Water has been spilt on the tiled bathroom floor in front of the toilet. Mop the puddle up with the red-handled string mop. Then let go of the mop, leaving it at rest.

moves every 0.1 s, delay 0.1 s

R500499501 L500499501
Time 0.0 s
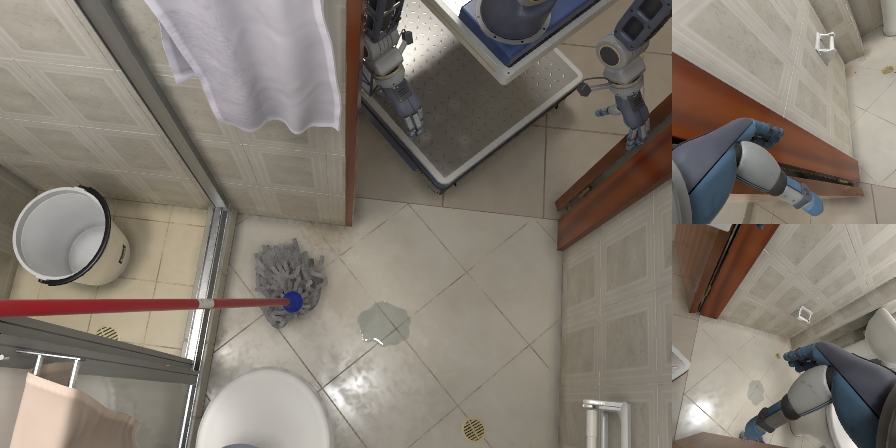C574 R536810402500600500561500421080t513490603i518589604m503590605r489590602e530684422 L652809391500600500439500579080t513510603i518411604m503411605r489410602e641682423

R503496494501501502500 L498502505502500501500
R507491484502502505500 L494507512505499502500
R510486473503503508500 L491511519507498503500
R511482464504505511500 L490513523508498503500
R509480458505506514500 L492514525510497504500
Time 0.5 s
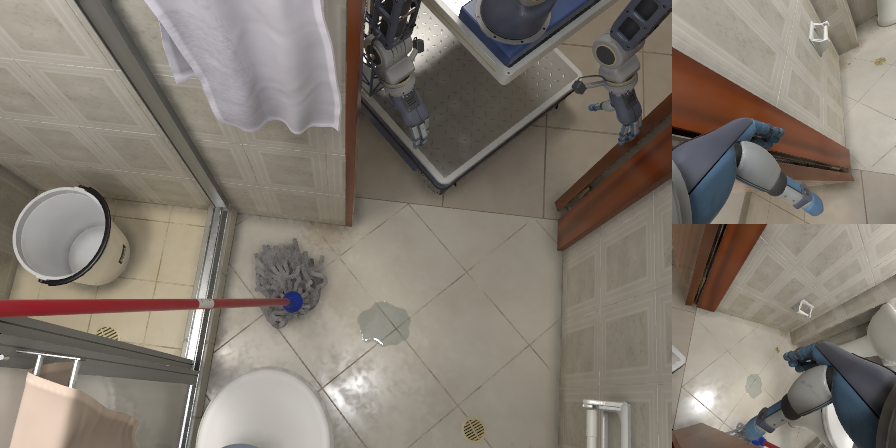C574 R539805391489599505556510418080t513490603i518589604m503590605r489590602e541677418 L649814398496599509438490577080t513510603i518411604m503411605r489410602e639684422

R506479455506506516500 L494514527511497505500
R501480454505506516500 L497512529512497505500
R496481455504506516500 L501511530513497505500
R490482457503506517500 L505509530513497505500
R484484458503506517500 L509507530512497505500
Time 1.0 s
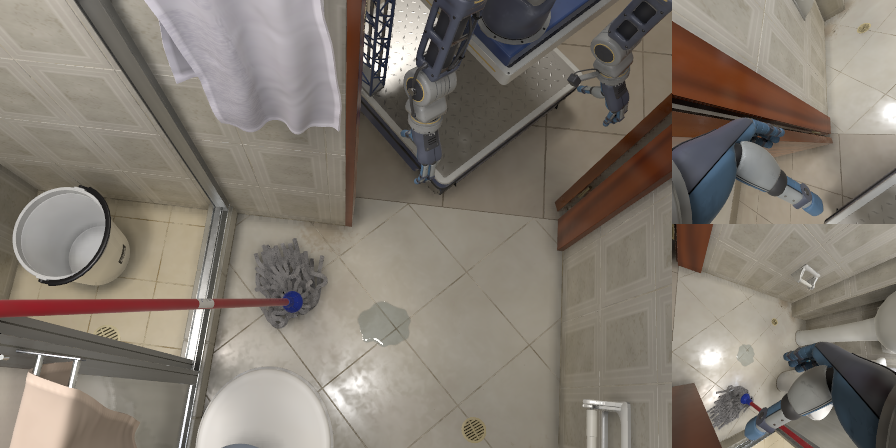C574 R538795367461591517540533415080t513490603i518589604m503590605r489590602e561670408 L648820414486594531435468569080t513510603i518411604m503411605r489410602e641687419

R477486460502506517500 L513505529512497505500
R470487462501505517500 L515503528512497505500
R465489464500504517500 L517500526511497504500
R461491467499504517500 L519499524511498504500
R459492470498503516500 L519498522510498504500
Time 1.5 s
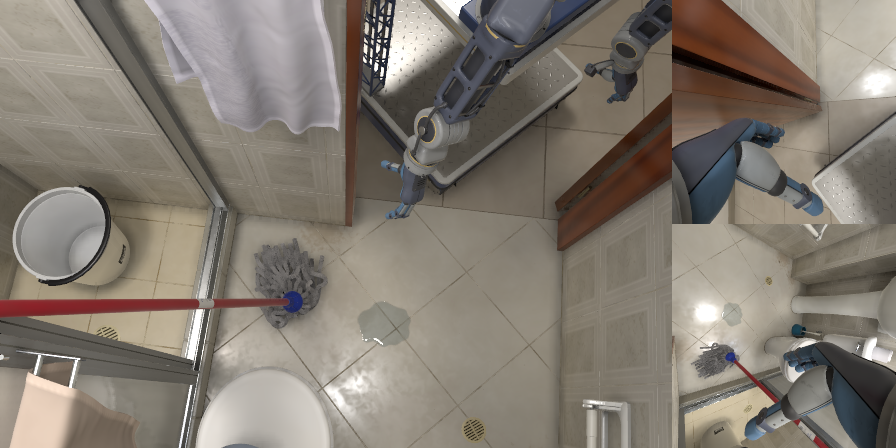C574 R521789347438575524520544412080t513490603i518589604m503590605r489590602e578676391 L656822429476584549436449557080t513510603i518411604m503411605r489410602e648688418

R457493472498503516500 L519497519508498503500
R455495474497502515500 L513497513505499502500
R455496476496501514500 L506499506
R454496478495500514500
R454497478495500514500
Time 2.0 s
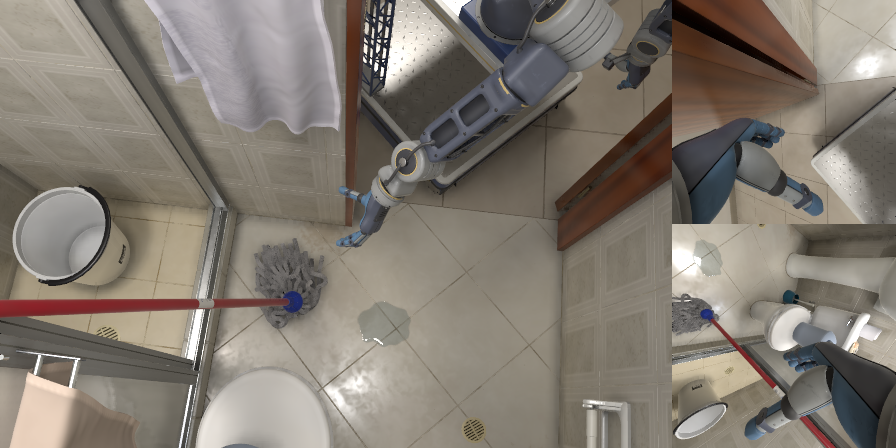C574 R497786333421557522505542409080t513490603i518589604m503590605r489590602e585694373 L661821434472579555437442551080t513510603i518411604m503411605r489410602e652688418

R454497478494499513500
R454496477493498513500
R455496477492498514500
R456495476491497514500
R460494475490496513500
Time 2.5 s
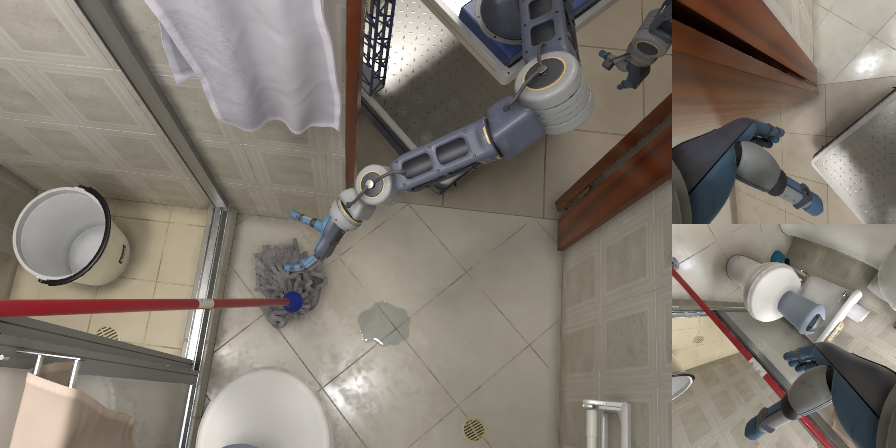C574 R470783318408536512499528404080t513490603i518589604m503590605r489590602e583720361 L661821434473579555437442551080t513510603i518411604m503411605r489410602e651688418

R465493476490495512500
R474494478491495510500
R482494483492496508500
R490495489495497506500e497526499
Re498513499
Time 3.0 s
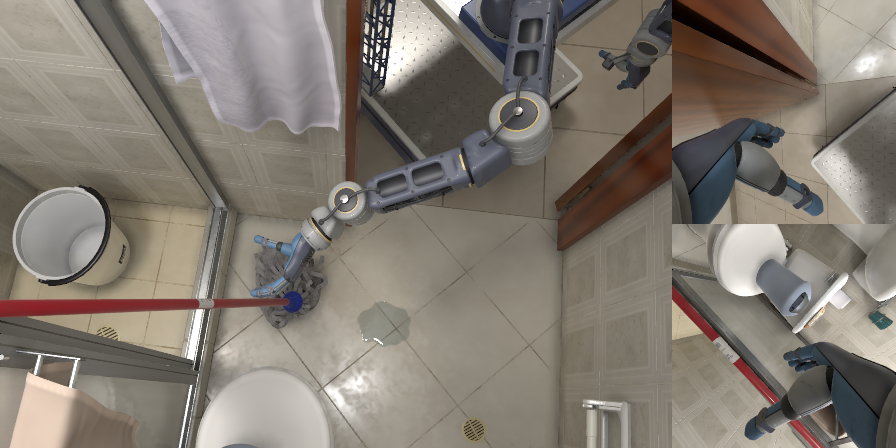C574 R460781308403524502502516401080t513490603i518589604m503590605r489590602e577740359 L661821434473579555437442551080t513510603i518411604m503411605r489410602e651688419

hold
hold
hold
hold
hold
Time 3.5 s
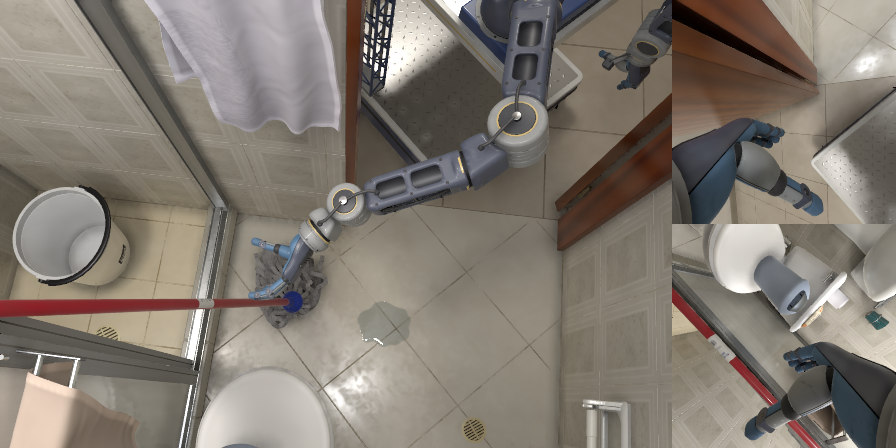C574 R459780308403523501502516401080t513490603i518589604m503590605r489590602e577740359 L661821434473579555437442551080t513510603i518411604m503411605r489410602e652688418

R500497502 L500499501
hold
hold
L500499501
R500500501 L500500501
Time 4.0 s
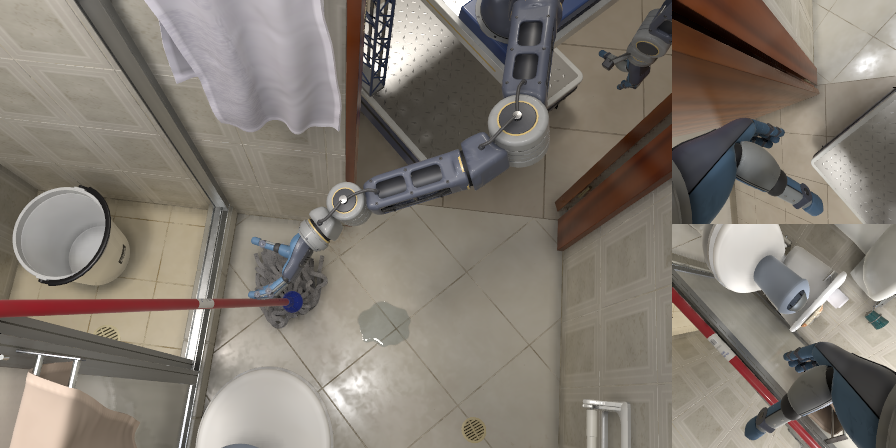C574 R459780308403523501502516401080t513490603i518589604m503590605r489590602e577740359 L661821434473579555437442551080t513510603i518411604m503411605r489410602e652688418

R500503501e501506500 L500503501e498504500
R500506501e501510500 L500507501e497508500
R500510501e500512500 L500510501e498511501
R500512501e500513500 L500513501e499514501
R500516501e500517500 L500517501e500517500
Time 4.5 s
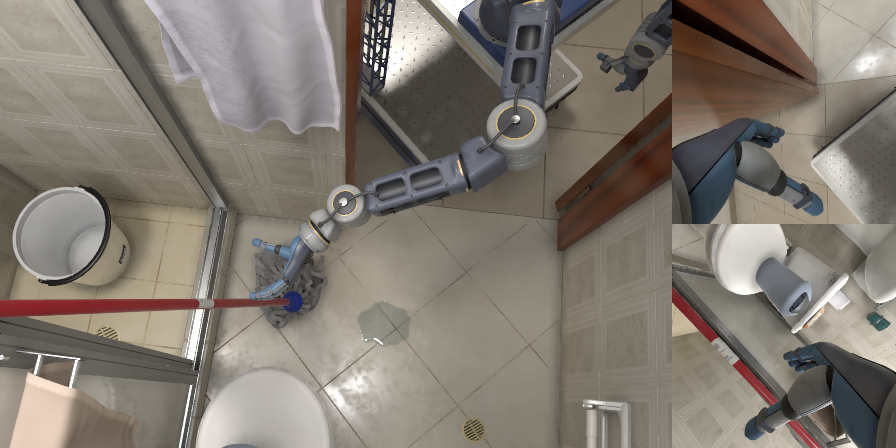C574 R460785308403523501502516401080t513490603i518589604m503590605r489590602e577745359 L661825434473579555437442551080t513510603i518411604m503411605r489410602e651693418

R500519501e500521500 L500520501e501521499
R500522501e500524500 L500523501e503523498
R500525501e500526500 L500526500e505526497
R500524501e500525500 L500524500e503525498
R500520501e500522500 L500520501e500521500
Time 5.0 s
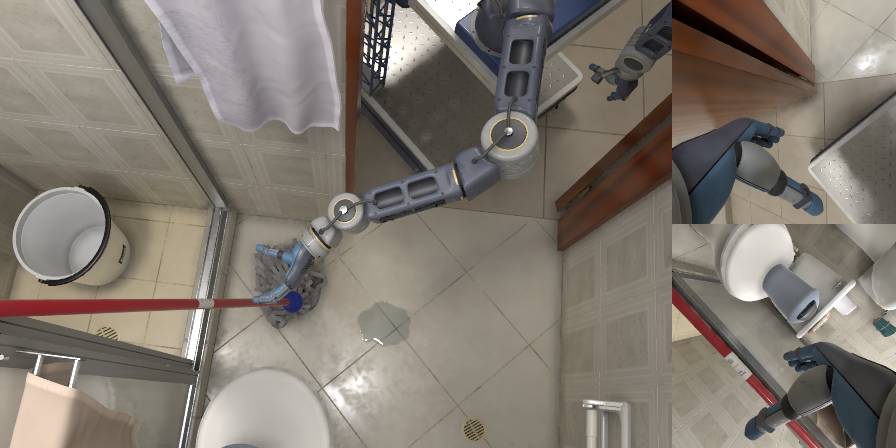C574 R460798309403523501502516401080t513490603i518589604m503590605r489590602e577758359 L661838434473579555436442551080t513510603i518411604m503411605r489410602e653705417

R500519500e500521500 L500520501e500521500
R500520500e500521500 L500521501e501522500
R500521501e500521500 L500521500e500522500
R500520501e500521500 L500520500e500521500
R500519501e500521500 L500519501e499520500
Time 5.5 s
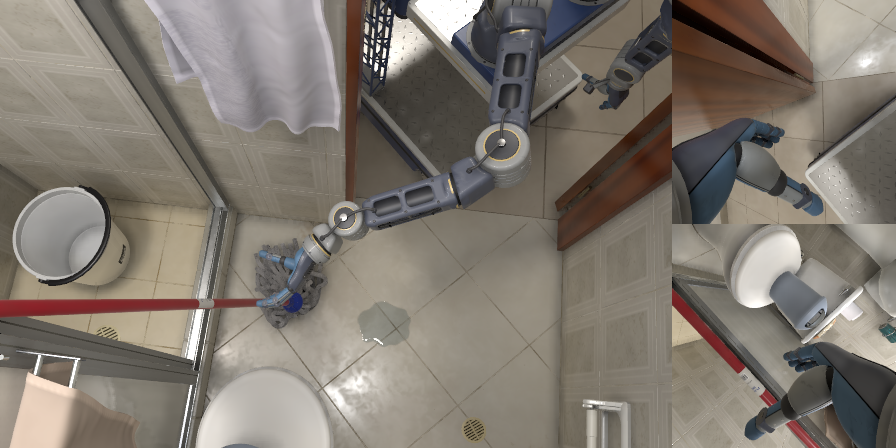C574 R460810308403523501502516401080t513490603i518589604m503590605r489590602e577769359 L661851434473579555437442551080t513510603i518411604m503411605r489410602e653717417

R500518501e500520500 L500519501e499520500
R500519501e500521500 L500520501e501521500
R500519501e500521500 L500520500e500521500
R500519501e500520500 L500519500e499520500
R500518501e500519500 L500519501e500520500
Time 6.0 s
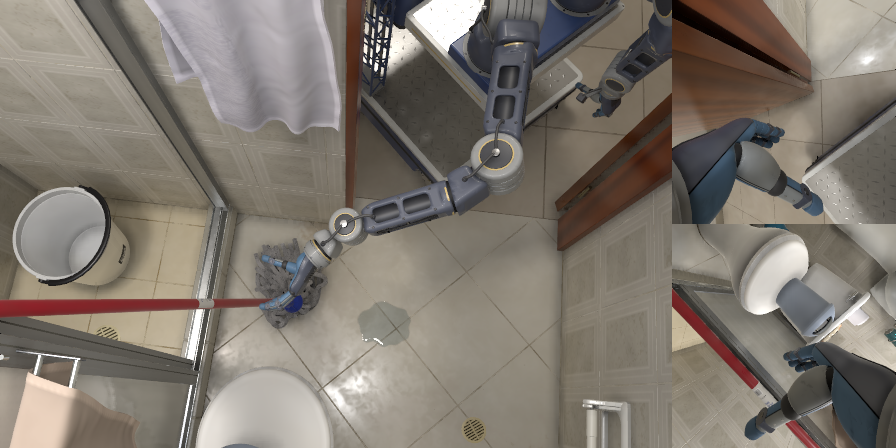C574 R460820308403523501502516401080t513490603i518589604m503590605r489590602e577780359 L661861434473579555437442551080t513510603i518411604m503411605r489410602e653728417

R500519501e500520500 L500519501e500520500
R500519501e500520500 L500519501e500520500
R500518500e500520500 L500519500e500520500
R500518500e500520500 L500519500e500520500
R500519501e500520500 L499519501e500520500
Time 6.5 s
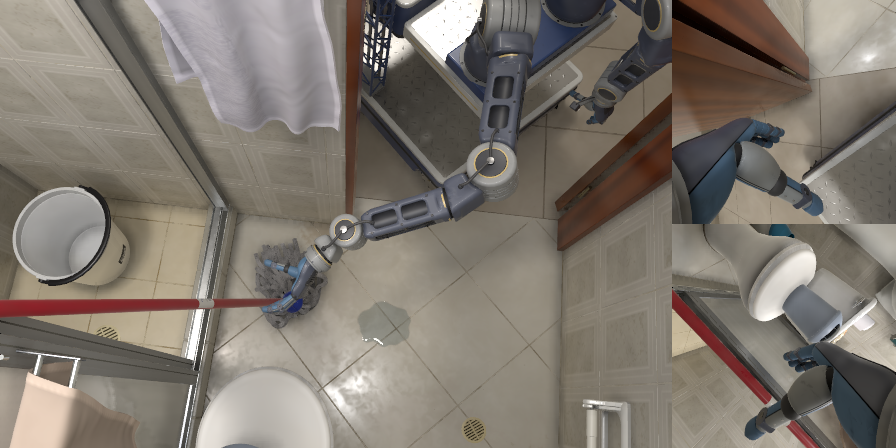C574 R460832308403523501502516401080t513490603i518589604m503590605r489590602e577791359 L661872434473579555437442551080t513510603i518411604m503411605r489410602e653738417

R500519501e500520500 L500519501e500520500
R500518501e500520500 L500519501e499520501
R500519501e500521500 L500520500e499521501
R500520501e500522500 L500521500e500522500
R500521500e500522500 L500521500e501522499
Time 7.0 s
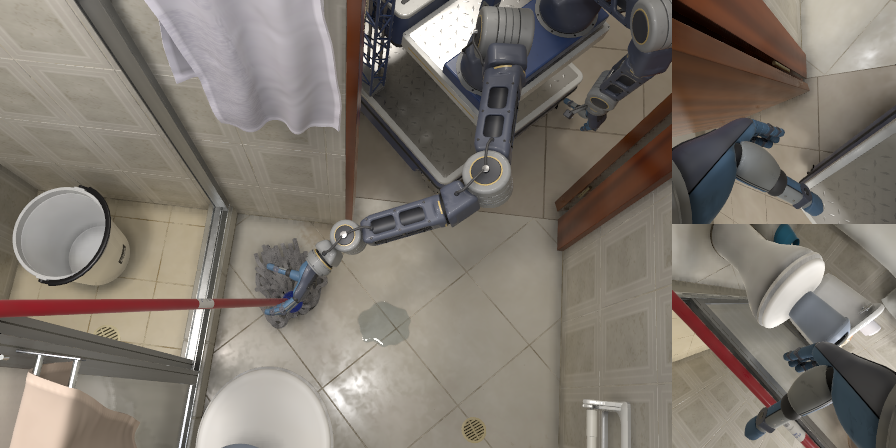C574 R460842309403523501502516401080t513490603i518589604m503590605r489590602e577802359 L661883434473579555437442551080t513510603i518411604m503411605r489410602e652750417

R500520500e500521500 L500521501e501522499
R500520501e500521500 L500520501e500521500
R500519501e500521500 L500520501e500520500
R500518501e500520500 L500519500e499520501
R500520500e500521500 L500521500e500521500
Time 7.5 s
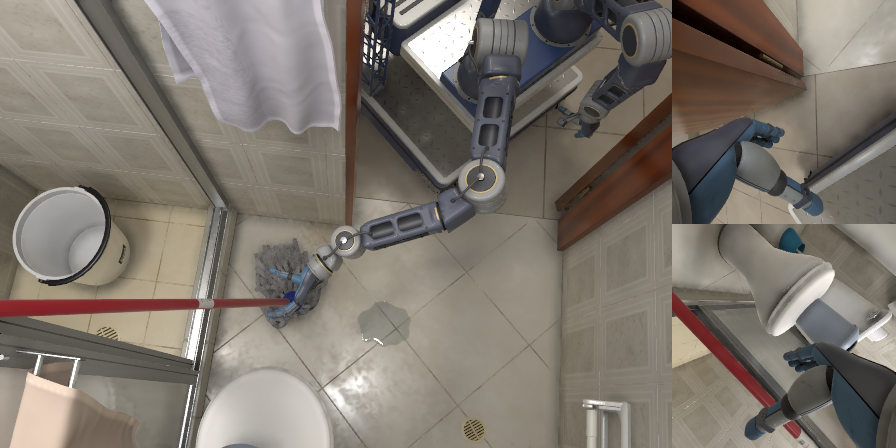C574 R460853309403523501502516401080t513490603i518589604m503590605r489590602e577813359 L661894435473579555437442551080t513510603i518411604m503411605r489410602e653761417

R500521500e500522500 L500522500e500522499
R500520501e500521500 L500520501e499521500
R500519501e500521500 L500519501e499520501
R500519500e500521500 L500520500e500520501
R500518500e500520500 L500519500e498520502
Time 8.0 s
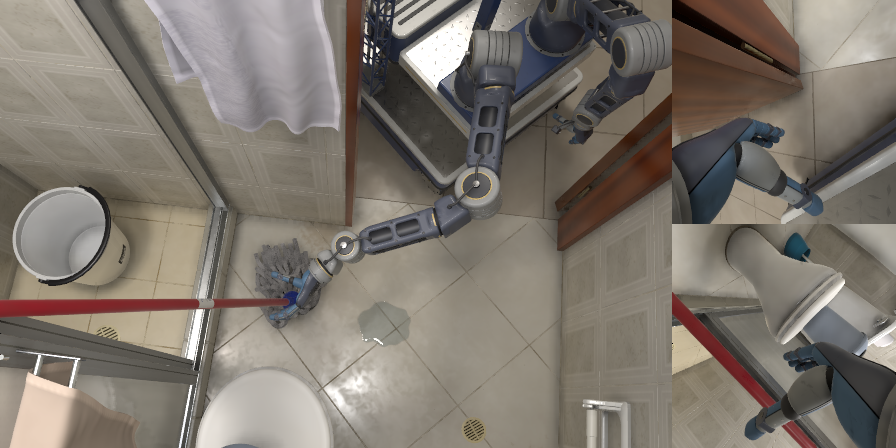C574 R460865308403523501502516401080t513490603i518589604m503590605r489590602e577825359 L661905435473579555437442551080t513510603i518411604m503411605r489410602e652772418

R500515501e500517500 L500515500e494516504
R500511501e500513500 L500512501e495513502
R500508500 L500509501e499510500
R500505501 L500505500e501506499
R500502501 Le501503499
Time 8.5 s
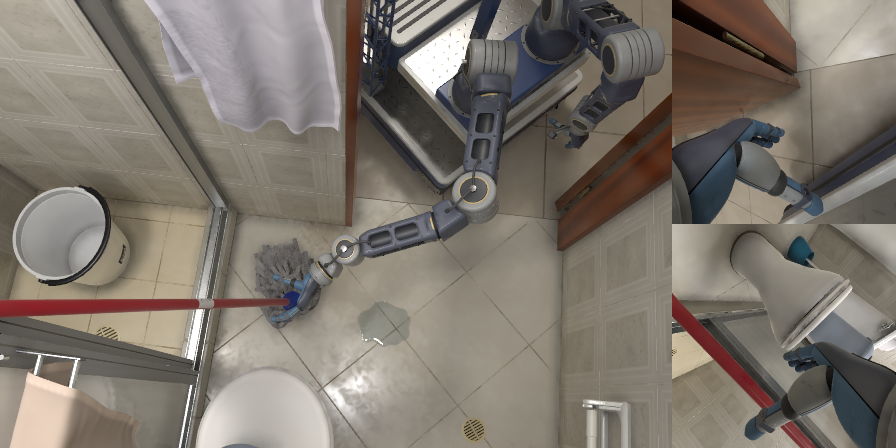C574 R460871309403523501502516401080t513490603i518589604m503590605r489590602e577831359 L661911435473579555437442551080t513510603i518411604m503411605r489410602e651778419

hold
hold
R487503500
R472506500499500500500
R461509501
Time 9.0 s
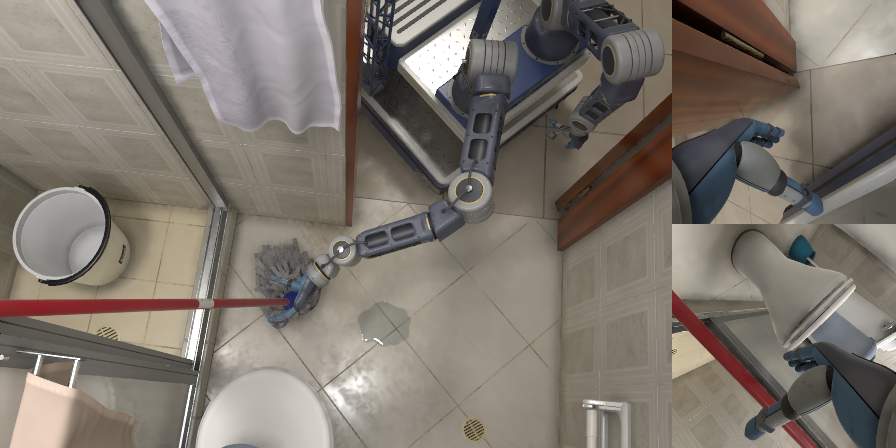C574 R452873308403523502502515401080t513490603i518589604m503590605r489590602e571833360 L661911434473579555437442551080t513510603i518411604m503411605r489410602e651778418

R458510500
R460509501
R466506501
R475505501
R482503501
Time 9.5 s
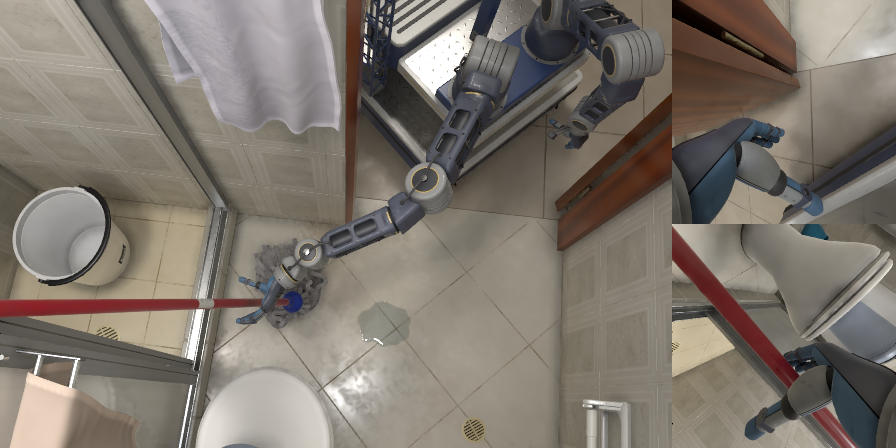C574 R435877308403523502502516401080t513490603i518589604m503590605r489590602e549839369 L661911435473579555437442551080t513510603i518411604m503411605r489410602e651778418

R491501500
hold
R500499501
hold
hold
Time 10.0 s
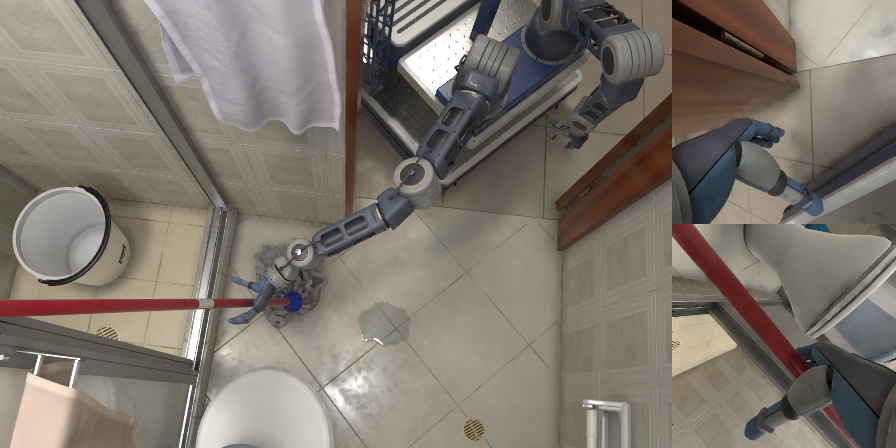C574 R432877309403523501502515401080t513490603i518589604m503590605r489590602e545839371 L661911434473579555437442551080t513510603i518411604m503411605r489410602e651779418

Rt515507502i501506498m500503500
Rt540533497i502517491m500513497r499506498
Rt551559483i503524485m500527490r498518492
Rt534576466i504526479m500528488r497522488
Rt502570461m500526484r497524484
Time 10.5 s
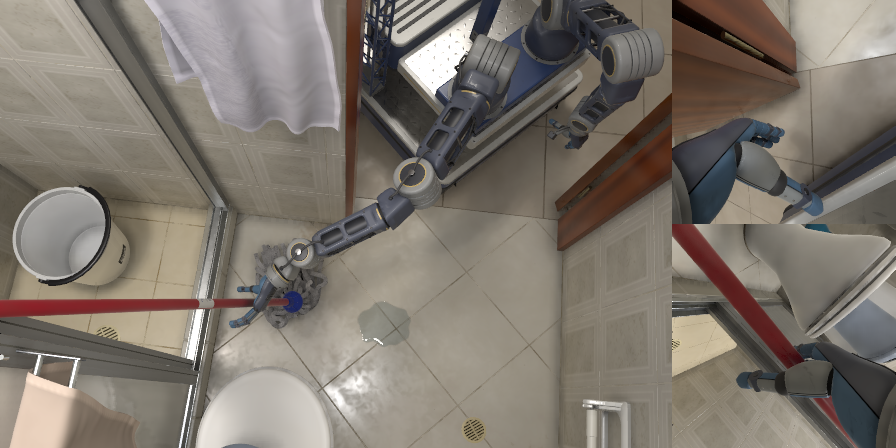C574 R432877309403523501502515401060t565539591i520610592m503613598r488605596e545839371 L661911434473579555437442551080t513510603i518411604m503411605r489410602e651779418

Rt486546473m500514490
Rt483527482i501502498m501506495r499505496
Rt488518489i500482513m501495504r500498502
Rt483512498i497439517m500456518r501478514
Rt477502506i496416491m500417500r504434510
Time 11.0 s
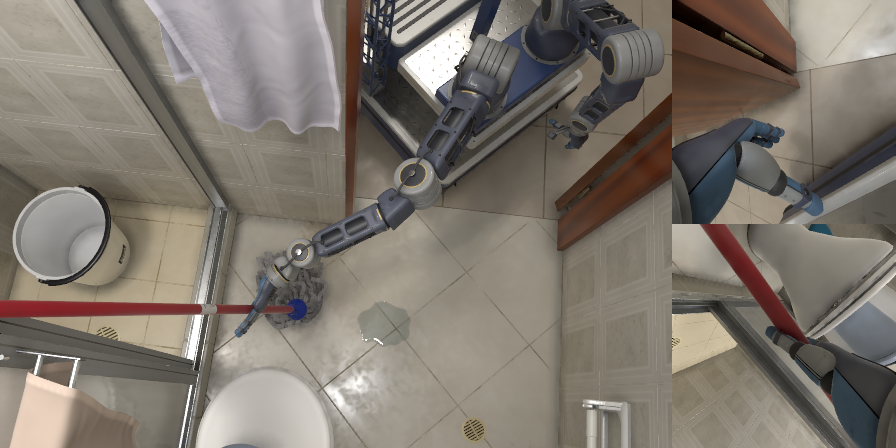C574 R433877308402521501503518402034t565564576i521605594m504617596r486614590e545840371 L661911434473579555437442551080t513510603i518411604m503411605r489410602e651779418

Rt467493509i497431464m501417466r505416477
Rt469494506i499464456m502447452r504436453
Rt477497501i499491475r502473454
Rt489497500i499499490
Rt497498499i499501494m500500495r501500492
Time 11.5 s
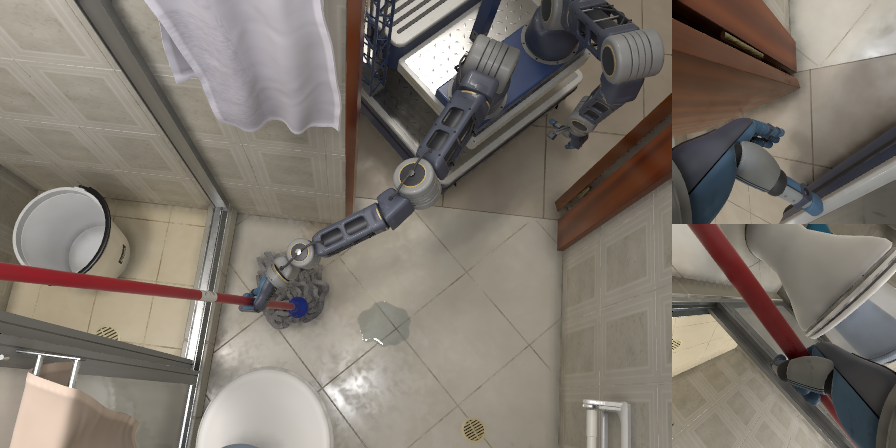C574 R432878309403523501502516401000t529556586i517533558m505532559r491531555e545840371 L661911434473579555437442551080t513510603i518411604m503411605r489410602e651779418

Ri500501494m500500496
Ri500501494m499501496r500501495
Ri500502494m499501495r500501495
Ri500503495r500501495
Rm500503497r500502495
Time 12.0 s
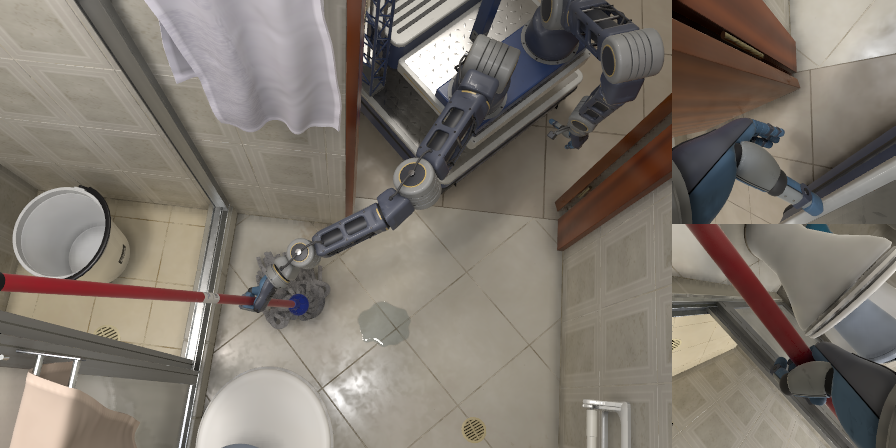C574 R432878308403523501502515401000t529554586i517532554m504531554r492530551e545840371 L661911434473579555437442551080t513510603i518411604m503411605r489410602e651779418

Ri500504496m500504497r500502495
Ri500505496r500503495
Ri501505496m500505497
R502494501499500500500i501506496r500504496
R506485502499500501500
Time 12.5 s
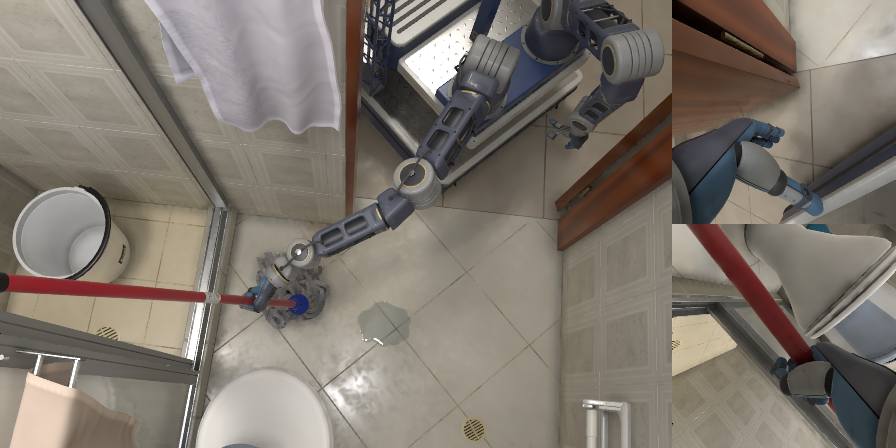C574 R433876309402522501502515401000t529554586i517532553m504531553r492531549e546839371 L661911434473579555437442551080t513510603i518411604m503411605r489410602e651779418

R512474502498500502500i501507496m500506498r500504496
R518463504497499503500
R522456506497499504500r500504497
R527453506496500504500i500508497m500507498e539478484
R531453506496499504500r500505497
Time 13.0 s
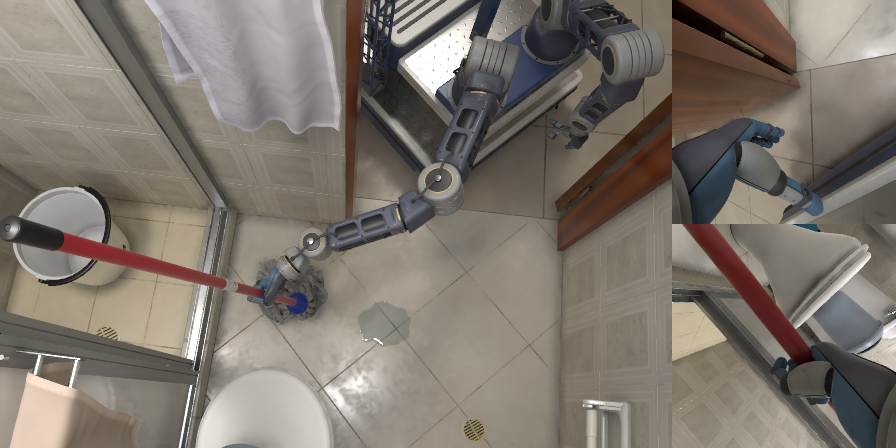C574 R444856311401515498503511401000t529554586i517533553m505532553r492531549e562829363 L661911434473579555437442551080t513510603i518411604m503411605r489410602e651779418

R534455506497499504500
R536456506497498504500i501508496m500507499
R539459504497496503500i501508496
R541460504497494503500m500508499
R543463502497492503500
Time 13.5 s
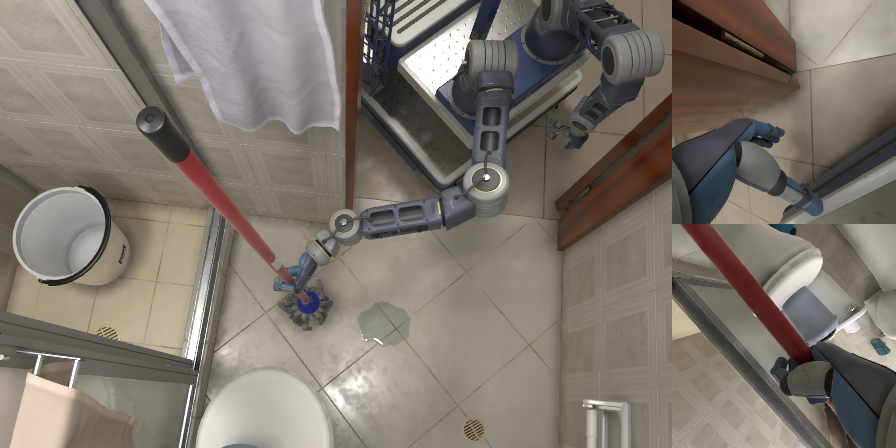C574 R463836313401507491509507401000t529555586i517534554m505533553r492532549e585817360 L661911434473579555437442551080t513510603i518411604m503411605r489410602e651779418

R544466500497490502500r499504496
R546471497498489502500e537479506
R549476493499489501500e536485506
R551485487500490500500e537488507
R551492483500490499500
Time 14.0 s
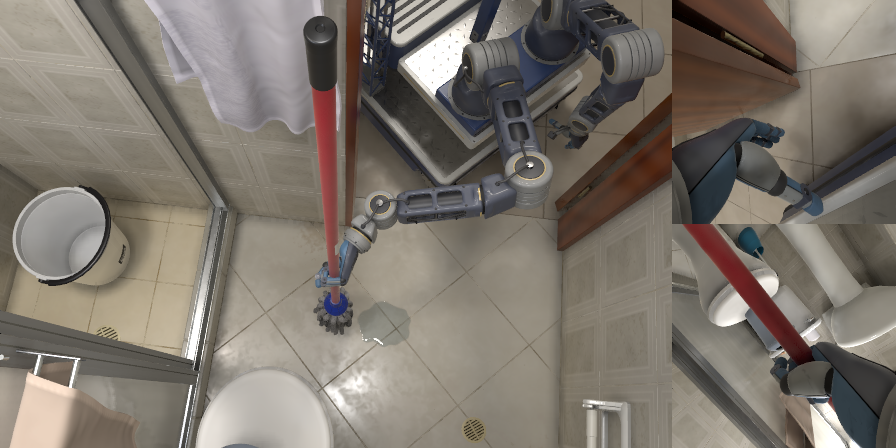C574 R491823308404503471530505405000t529555586i517534554m505533554r492532549e605808362 L661911435473579555437442551080t513510603i518411604m503411605r489410602e651778418

R551495481500490499500
R551496480500490499500
R550497479500491499500m500508498
R547497479500492499500e528498510
R542497481500492499500
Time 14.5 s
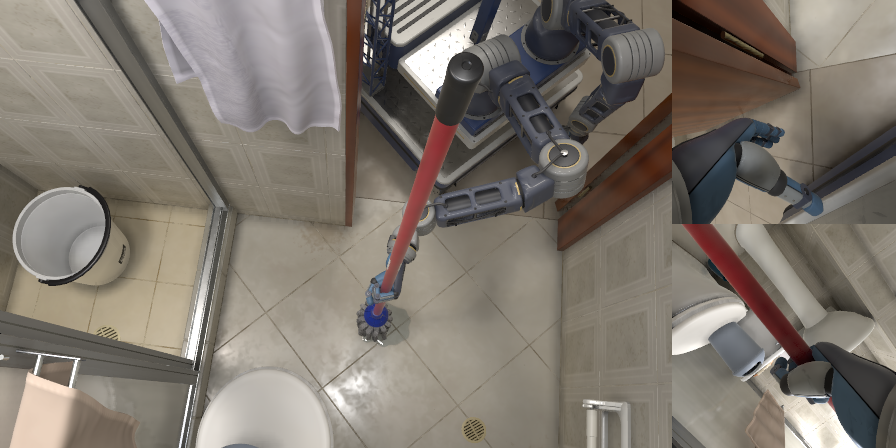C574 R516822298410503456544504410000t529555586i517534554m505533554r492532549e622805367 L661911434473579555437442551080t513510603i518411604m503411605r489410602e651779418

R534498485500493499500
R525498489500495499500
R517498492i500507495m499508498
R507498497500499499500
R502498500
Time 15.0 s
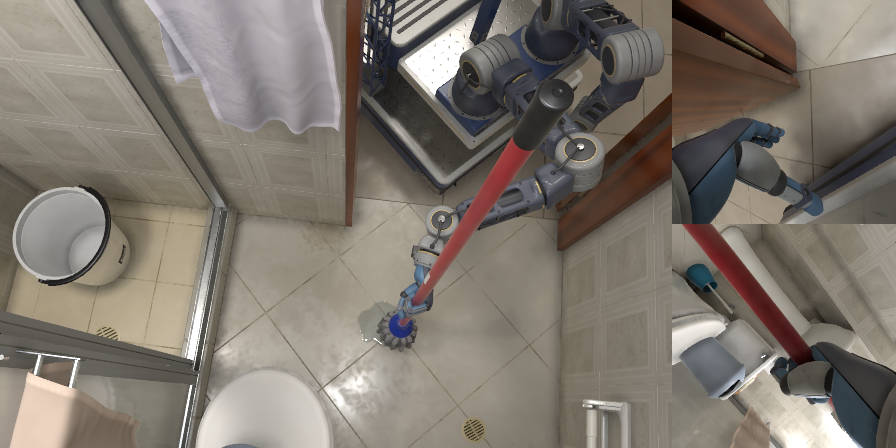C574 R528822292414503449551504414000t529555586i517534554m504533554r492532549e628805370 L661911435473579555437442551080t513510603i518411604m503411605r489410602e651779419

Rm500509497
hold
hold
hold
hold
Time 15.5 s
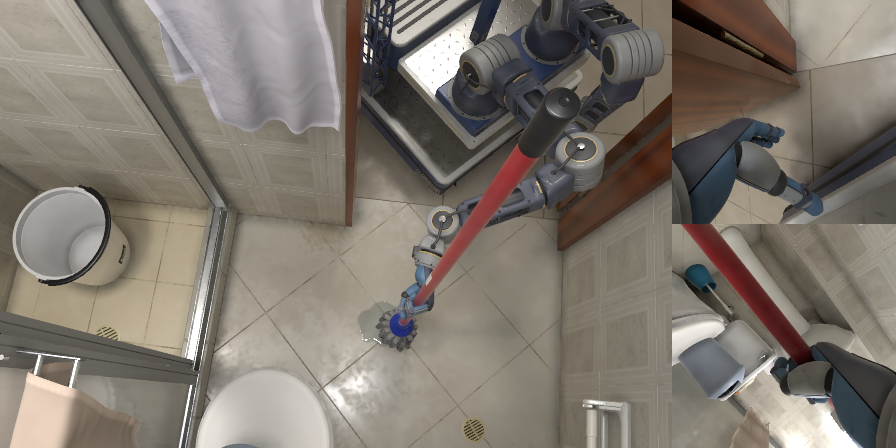C574 R528822292414503449551504414000t529555586i517534554m505533553r492532549e628805370 L661911435473579555437442551080t513510603i518411604m503411605r489410602e651779419

Ri501507495
hold
hold
hold
hold
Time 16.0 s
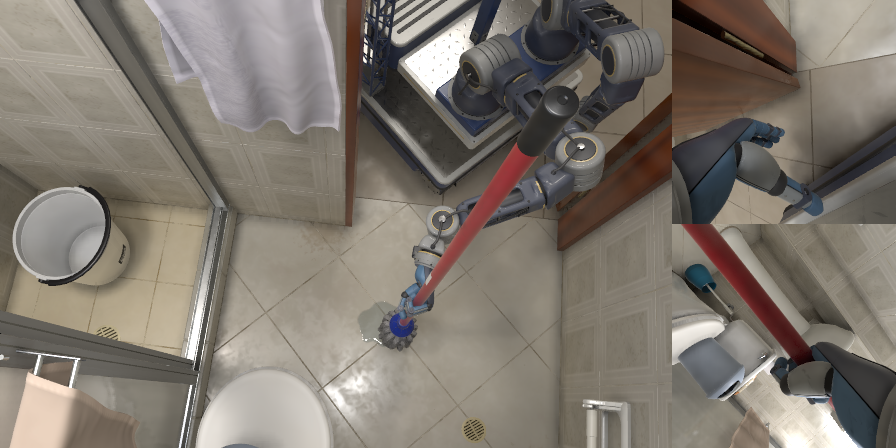C574 R528822292414503449551504414000t529555586i517534553m505533553r492532549e628805370 L661911435473579555437442551080t513510603i518411604m503411605r489410602e651779419

Rm499509498
hold
hold
Rm500509498
hold
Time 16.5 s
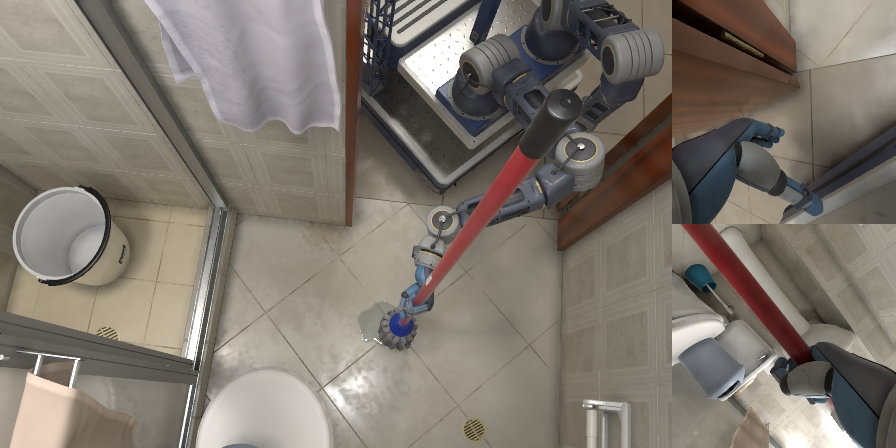C574 R528822292414503449551504414000t529555586i517534553m504533553r492532549e628805370 L661911435473579555437442551080t513510603i518411604m503411605r489410602e651779419

hold
hold
hold
Rr499503496
hold
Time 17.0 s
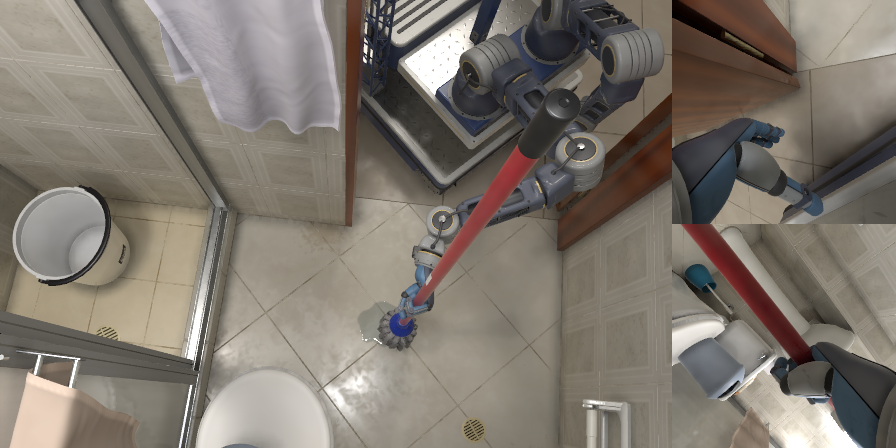C574 R528822292414503449551504414000t529555586i517534553m504533553r491532549e628805370 L661911435473579555437442551080t513510603i518411604m503411605r489410602e651779419

hold
hold
Rr500503496
hold
Ri500508496
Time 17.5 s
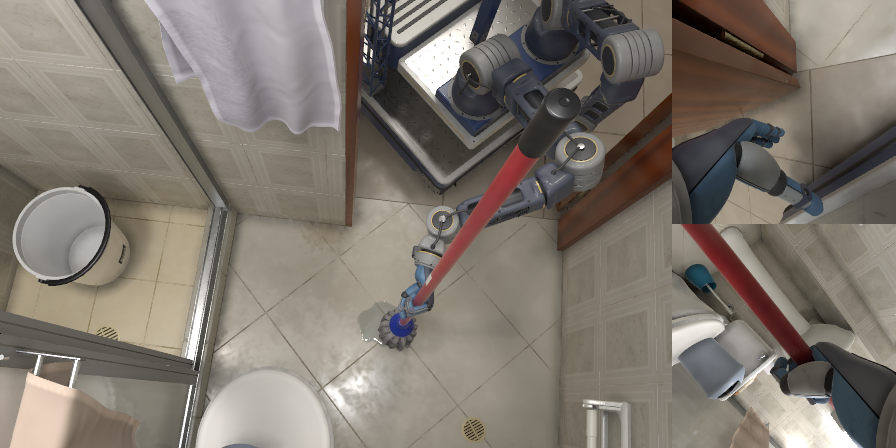C574 R528822292414503449551504414000t529555586i517534553m504533553r491532549e628805370 L661911435473579555437442551080t513510603i518411604m503411605r489410602e651779419

Rm501509498
hold
hold
hold
hold
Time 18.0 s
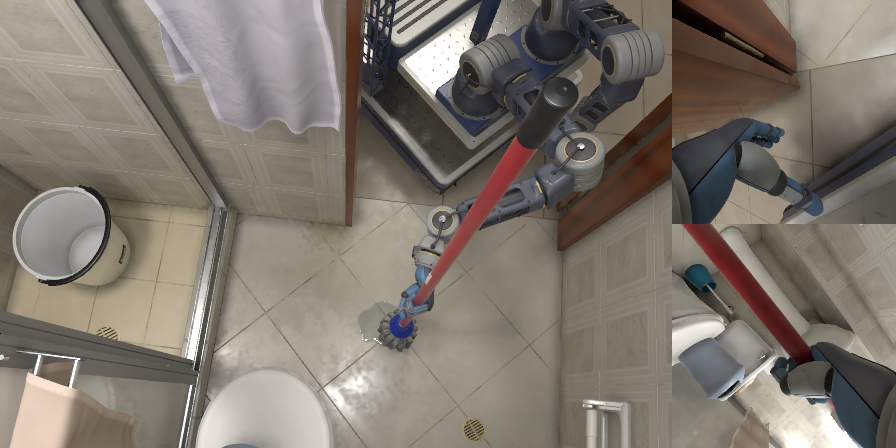C574 R528822292414503449551504414000t529555586i517534554m505533553r492532549e628805370 L661911435473579555437442551080t513510603i518411604m503411605r489410602e651779419

Ri501507495m499509498
hold
hold
hold
hold
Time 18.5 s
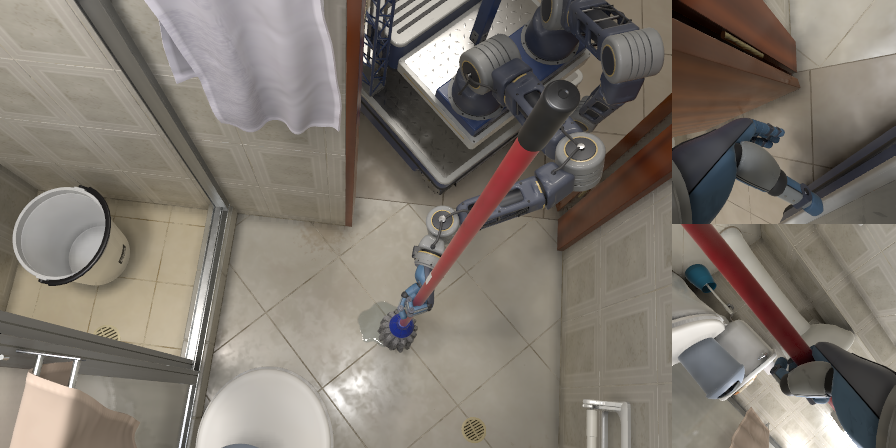C574 R528822292414503449551504414000t529555586i517534554m505533553r492532549e628805370 L661911435473579555437442551080t513510603i518411604m503411605r489410602e651779419

hold
hold
hold
hold
R506510492500498499500
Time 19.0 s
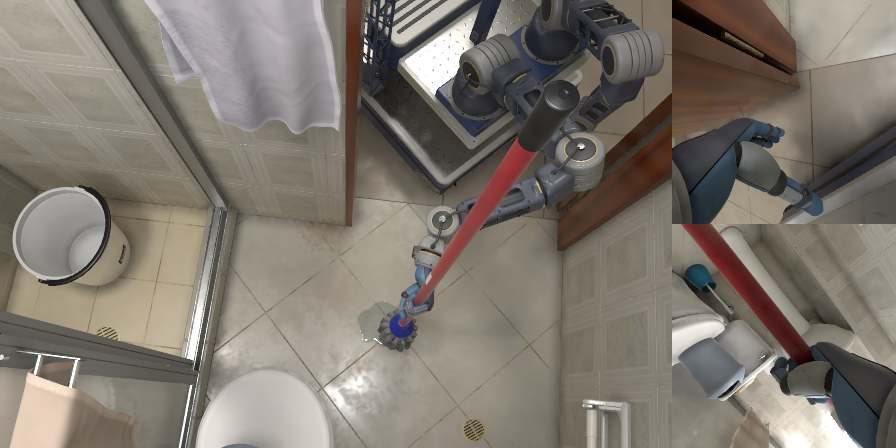C574 R528822292414503449551504414000t529555586i517534554m505533553r492532549e628805370 L661911435473579555437442551080t513510603i518411604m503411605r489410602e651779419

R512523483500495499500
R518534477500493499500e502531491
R522537475499492499500e502535491
R525539473498491500500e502534493
R526538474498490500500
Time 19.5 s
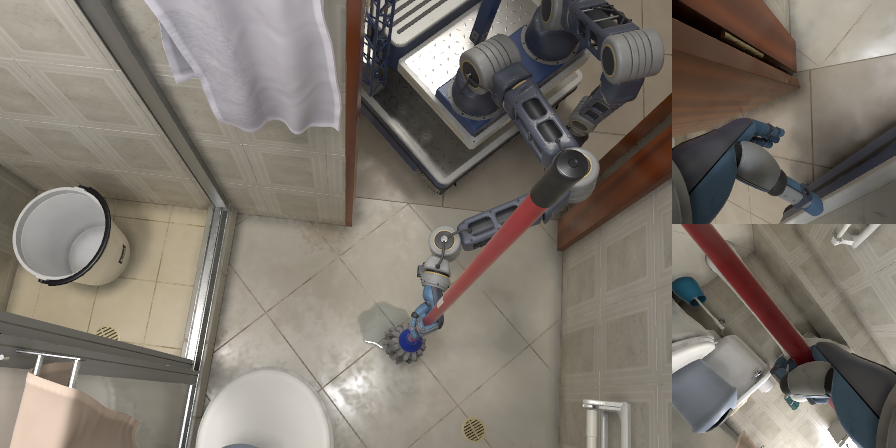C574 R538839279421502439561503421000t529555586i517534554m505533553r492532549e629820366 L661911434473579555437442551080t513510603i518411604m503411605r489410602e651778418

R528539476498490500500
R529538478497490500500
R530537481496489500500r500503497
R529534485495489500500
R529526487494489501500
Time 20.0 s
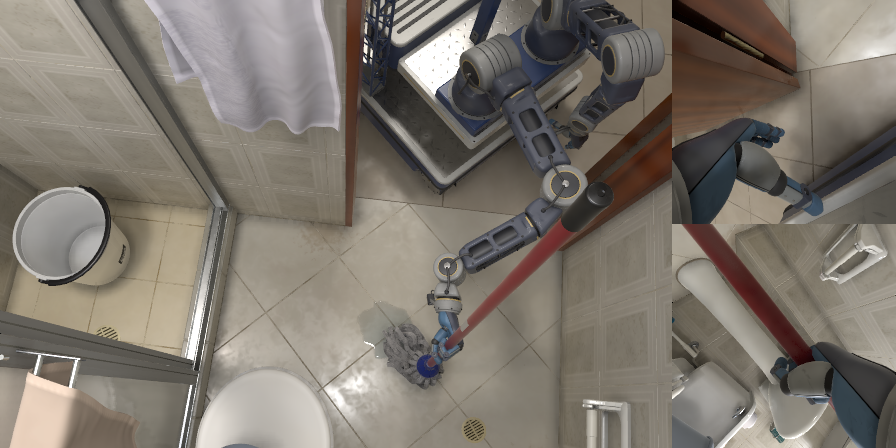C574 R556862267436496424577498436000t529555586i517534554m505533553r492532549e629837365 L661911434473579555437442551080t513510603i518411604m503411605r489410602e651779418

R529518488494489501500
R527508489495490501500
R524502489496491501500r500503496e499514501
R521499490496492500500e499511501
R519499491496493500500e498507500
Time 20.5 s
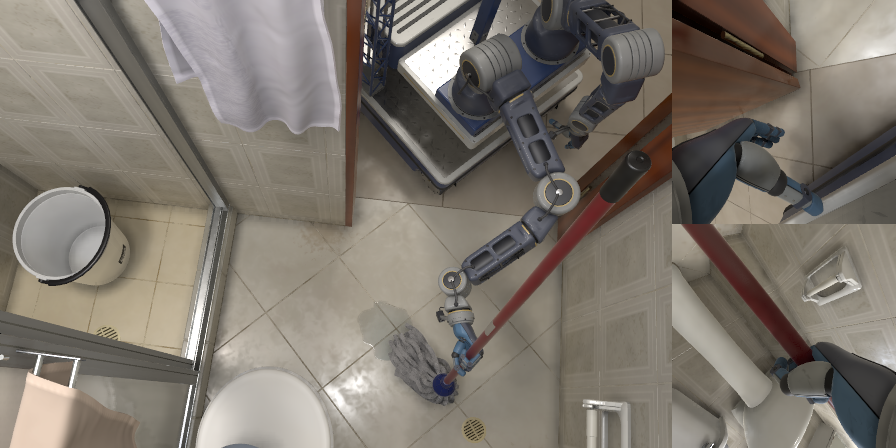C574 R568866261448488415586496449000t529555586i517534553m505533554r492532549e628846365 L661911434473579555437442551080t513510603i518411604m503411605r489410602e651779418

R517498492496493500500
R517499492496492500500
R517500492495493500500
R517500492495493500500
R516500492496493501500r500503495
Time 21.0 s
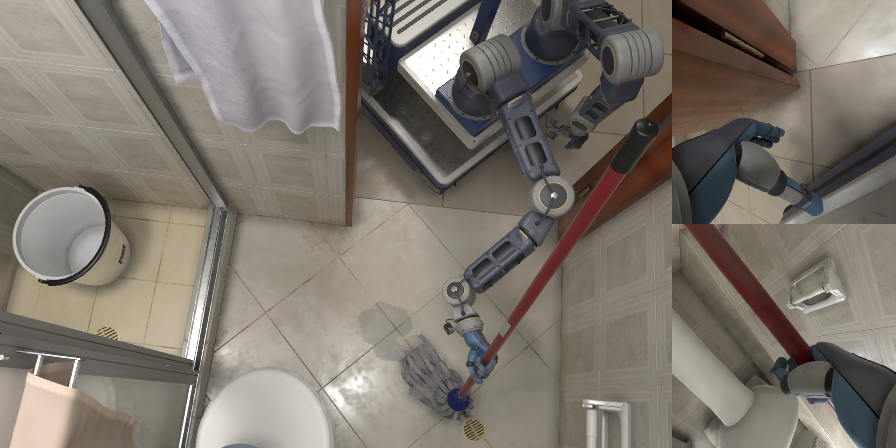C574 R578866256460480411592494461000t529555586i517534553m505533554r492532549e626850365 L661911435473579555437442551080t513510603i518411604m503411605r489410602e651779419

R516500492496494501500
R517500491496495500500
R517500490497495500500
R516500489497495500500
R515500489497496500500
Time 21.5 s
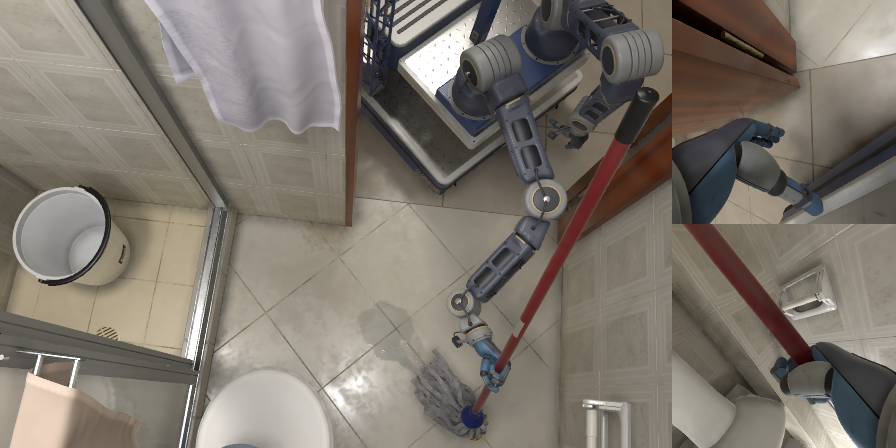C574 R587867251470473409595493470000t529555586i517534553m505533553r492532549e622853364 L661911434473579555437442551080t513510603i518411604m503411605r489410602e651779419

R515500490497497500500r500503496
R515499491497497500500
R514499492497497500500
R512498494497497499500
R505496499
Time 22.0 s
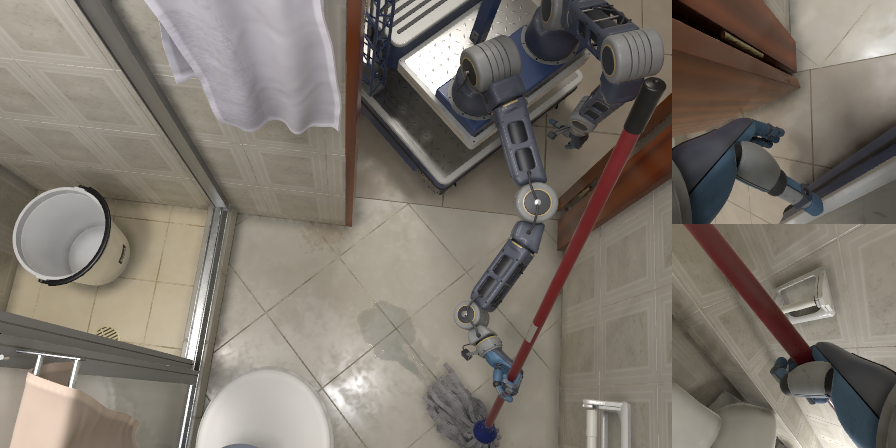C574 R595868246475468409597493476000t529555586i517534553m505533553r492532549e618855363 L661911434473579555437442551080t513510603i518411604m503411605r489410602e651779419

R497494504501501499500
R490492507503503499500i500508496
R486492509504504499500r499503496
R483492510505505499500
R481493511506505498500e512493503
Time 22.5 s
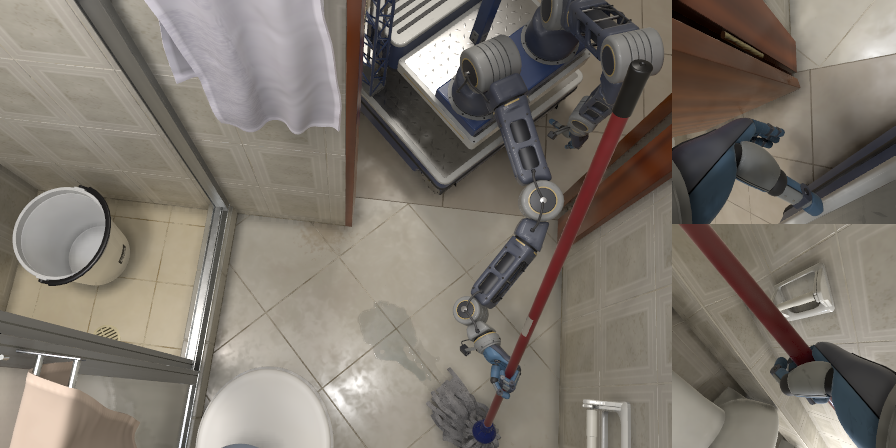C574 R590865250470472409595493470000t529555586i517534554m505533554r492531548e622852364 L661911434473579555437442551080t513510603i518411604m503411605r489410602e651779419

R479493512506506498500
R477494514507507499500
R476494515507507499500i501507495
R474495516507507499500
R472497514507508499500r500503497
